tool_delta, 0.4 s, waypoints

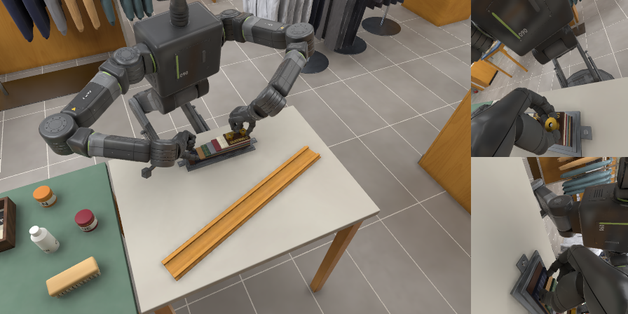R -148 839 727, 57 78 25, -40 0 92, 13, tips 14 28 124, 15 67 125, 6 43 73, -10 41 65, -21 40 59. L 25 800 800, 0 100 0, 81 0 -58, 17, tips 16 -31 124, 25 -61 125, 6 -63 125, -10 -41 57, -21 -41 52. Base. Camera 872, 0 76 65, 100 0 0

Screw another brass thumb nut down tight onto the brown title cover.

R502500504500501500499t501500500i500499499m500500499r500500499l500500500 L499498500500501604485t501478492i497511496m500510496r500499498l500499499 B500500500
